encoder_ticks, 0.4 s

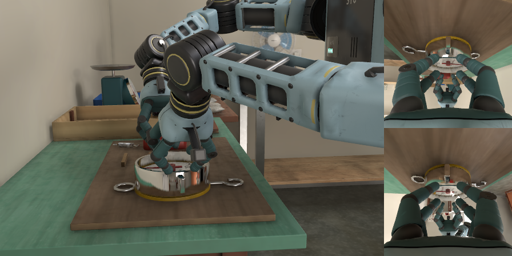R joints 99 42 -115 97 -49 49 24, 469 -56 91, -10 60 -79, -99 -16 0, 30, tips 19 -23 131, 19 23 131, -19 23 131, -19 -23 131. L joints 45 53 -52 115 -94 67 58, 446 89 91, 10 -61 -79, 99 16 0, 30, tips 19 22 131, 19 -24 131, -19 -24 131, -19 25 131. Torso joints 652. Base. Camera 472 781 290, -7 -98 -21, -100 7 -2
3175,2526,744,3146,1492,2608,2323,30,19,-23,131,19,23,131,-19,23,131,-19,-23,131,2565,2650,1455,3356,979,2812,2712,30,19,22,131,19,-24,131,-19,-24,131,-19,25,131,652,0,0,2048

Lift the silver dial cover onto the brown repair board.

3175,2528,745,3146,1492,2610,2322,30,19,-23,131,19,23,132,-19,23,132,-19,-23,132,2566,2646,1453,3355,976,2811,2715,30,18,23,131,19,-23,131,-19,-23,131,-19,23,131,652,0,0,2048
